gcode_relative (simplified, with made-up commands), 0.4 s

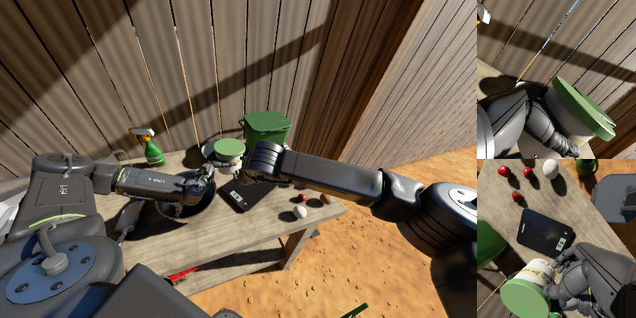R 483 209 221, 63 73 -26, -17 -19 -97, 31, tips 12 18 105, 18 61 105, 3 61 105, -10 62 102, -23 63 92. L 538 303 176, 86 -50 -12, -51 -86 0, 81, tips 14 9 103, 17 -91 103, 3 -89 106, -11 -87 103, -24 -86 87. Camera 129 42 584, 67 35 -65, 46 -89 0

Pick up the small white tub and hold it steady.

T1 G91 G1 X0.6 Y0.6 Z-0.1 A0.0 B0.0 C0.0 S31.2
T2 G91 G1 X0.1 Y-2.4 Z-0.3 A-0.1 B0.1 C0.4 S71.5
T2 M100 (thumb) -1.0 -0.4 -0.3
T2 M100 (middle) 0.0 1.4 0.0
